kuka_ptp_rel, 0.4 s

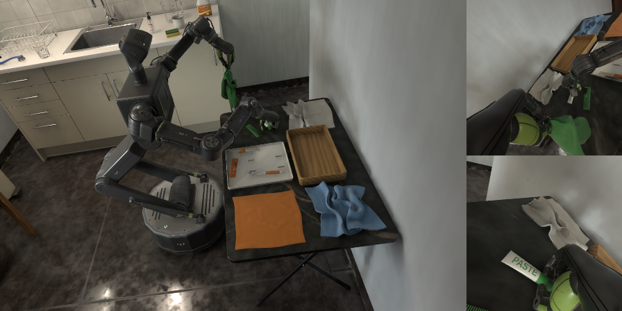R joints 69 19 -72 83 45 -68 41, 588 -16 1, 0 0 -100, 94 35 0, 7, tips 17 29 107, 18 57 109, 7 45 63, -10 42 56, -22 42 51. L joints 115 49 -74 117 92 -90 51, 410 141 295, -1 1 -100, -94 33 1, 0, tips 15 -43 124, 17 -57 127, 4 -42 123, -12 -47 122, -28 -49 109. Torso joints 260. Base. Camera 547 -1335 1029, -10 74 -66, 99 0 -15

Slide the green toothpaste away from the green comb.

R: PTP_REL {A1 1.21, A2 -0.28, A3 0.71, A4 -0.07, A5 0.60, A6 -1.79, A7 0.46}
R: GRIP(0.0)
L: PTP_REL {A1 0.03, A2 0.02, A3 0.01, A4 0.05, A5 0.02, A6 -0.01, A7 0.03}
